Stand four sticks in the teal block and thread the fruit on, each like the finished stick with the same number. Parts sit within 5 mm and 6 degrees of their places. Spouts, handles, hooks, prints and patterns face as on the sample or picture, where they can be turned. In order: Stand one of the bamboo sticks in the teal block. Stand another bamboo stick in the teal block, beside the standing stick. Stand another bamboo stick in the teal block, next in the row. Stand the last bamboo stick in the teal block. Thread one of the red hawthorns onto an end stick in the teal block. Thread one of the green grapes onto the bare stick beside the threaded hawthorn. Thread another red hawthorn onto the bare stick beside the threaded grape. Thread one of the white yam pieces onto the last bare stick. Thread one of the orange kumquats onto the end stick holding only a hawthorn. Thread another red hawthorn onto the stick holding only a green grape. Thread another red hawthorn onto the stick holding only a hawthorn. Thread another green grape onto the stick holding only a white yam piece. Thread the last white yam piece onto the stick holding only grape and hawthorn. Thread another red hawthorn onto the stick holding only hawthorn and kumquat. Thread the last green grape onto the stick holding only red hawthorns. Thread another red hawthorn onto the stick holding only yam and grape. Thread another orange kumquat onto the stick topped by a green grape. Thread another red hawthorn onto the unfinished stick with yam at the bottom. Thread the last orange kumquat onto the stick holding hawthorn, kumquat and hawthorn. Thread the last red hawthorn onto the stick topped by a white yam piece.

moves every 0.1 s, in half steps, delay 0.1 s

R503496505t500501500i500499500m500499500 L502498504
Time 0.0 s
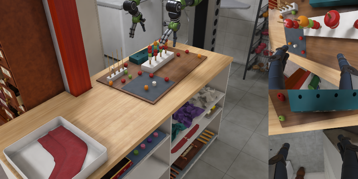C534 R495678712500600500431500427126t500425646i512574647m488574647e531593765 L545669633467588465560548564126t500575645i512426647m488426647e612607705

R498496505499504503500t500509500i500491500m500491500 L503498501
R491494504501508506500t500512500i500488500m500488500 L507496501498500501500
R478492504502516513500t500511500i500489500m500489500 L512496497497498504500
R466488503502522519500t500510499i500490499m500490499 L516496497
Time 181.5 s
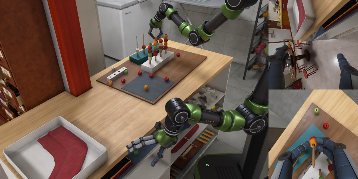C534 R528681692501598521600499503013t500483645i512514646m488514646e590651612 L495690415422560480558580515126t500575645i512426647m488426647e606673444

Rt500504499i500497499m500497499
R501500499t500499500i500500499m500499500
R501498499t500498500i500502500m500502500
Rt500497500i500503500m500503500
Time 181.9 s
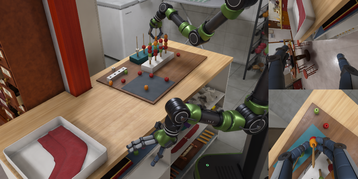C534 R528681692501598521600499503016t500482645i512515646m488515647e590651612 L495690415422560480558580515126t500575645i512426647m488426647e606673444

R501486499t500497500i500504500m500504500
R500468500t500492500i500509500m500510500
R499440501t500490500i500511500m500512500
R496410501m500509500
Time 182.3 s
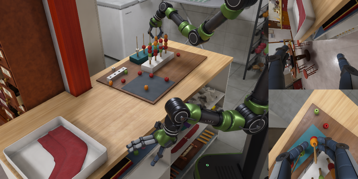C534 R528677693501598520600499503031t500474645i512523646m488523647e589650613 L495690416422560480558580515126t500575645i512426647m488426647e606673444

R490392496501500499500t500496500m500505500
R483384483
R473398456
R460418427
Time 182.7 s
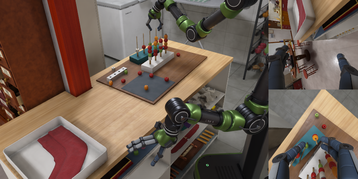C534 R526662692501598521600498503040t500471645i512528646m488528647e586646616 L495690416422560480558580515126t500575645i512426647m488426647e606673444

R449444400
R445468382
R442488373
R442500371
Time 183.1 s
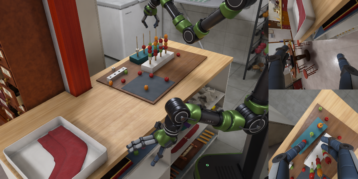C534 R516653673501598521600498503040t500471645i512528646m488528647e580648609 L495690415422560480558580515126t500575645i512426647m488426647e606673444

R440508369
R440514369
R441518372
R442526373
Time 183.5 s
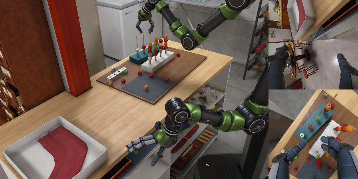C534 R506655652501598521600498503040t500471645i512528646m488528647e576653597 L495690416422560480558580515126t500575645i512426647m488426647e606673444

R442534376
R442546379
R451560385
R461576392
